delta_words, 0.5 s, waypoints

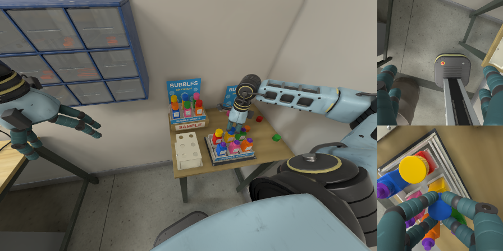R 204 456 371, 2 100 0, 35 0 94, 3, tips 19 -9 129, 19 9 129, -19 10 129, -19 -10 130. L -306 261 181, 0 100 0, 89 0 46, 112, tips 19 66 131, 19 -66 131, -19 -66 131, -19 66 131. Base. Camera 577, 0 76 65, 100 0 0

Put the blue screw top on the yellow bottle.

R down 1 tipaway 1 cw 72 close 3t500508496i500486493m500486493r500514494 L tipaway 0 B500500500
